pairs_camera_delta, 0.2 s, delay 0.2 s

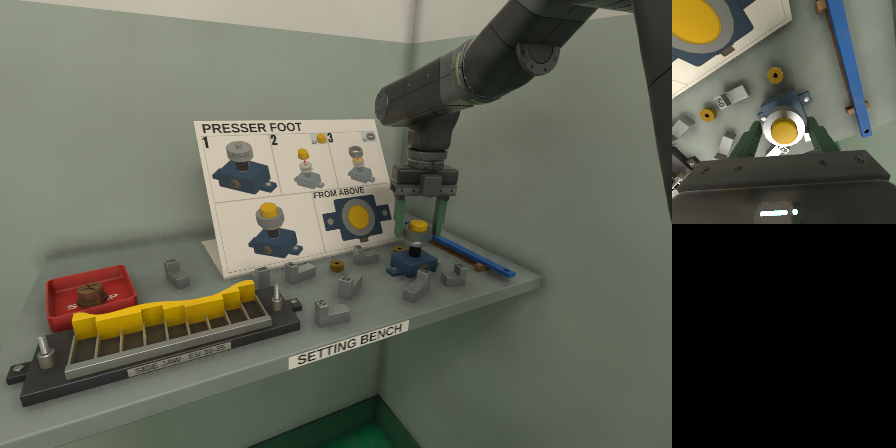R 156 11 702, -4 94 34, 99 0 13, 64. Camera 331, 3 -94 -34

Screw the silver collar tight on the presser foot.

position x=+0 y=+0 z=+0 rotation rx=+0.4 ry=-0.1 rz=+0.1 grip=-38
